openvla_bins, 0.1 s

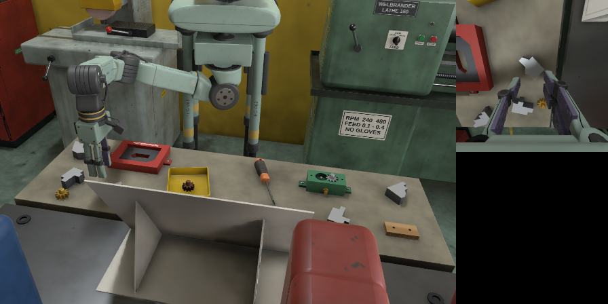R -341 36 1025, -2 84 54, -18 53 -83, 44. Base. Camera 1594, 3 -84 -54

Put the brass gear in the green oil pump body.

107 129 125 128 128 128 93 128 128 128
